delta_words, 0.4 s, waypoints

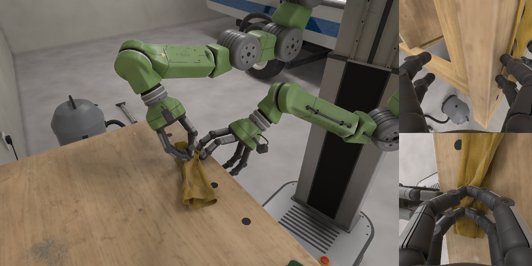R -42 453 556, 44 87 -24, -85 32 -41, 0, tips 18 -2 146, 18 7 146, -18 3 145, -18 -6 146. L 30 518 595, -73 65 -23, -62 -76 -19, 100, tips 18 58 147, 18 -58 147, -18 -58 147, -18 58 147. Camera 1364, -1 58 82, 100 3 0

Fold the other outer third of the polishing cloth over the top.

R right 6 down 2 away 2 tipaway 0 open 1t500529480i500458468m500462470r500538470 L right 0 tipaway 0 close 1t500500500i500499500m500500500r500500500
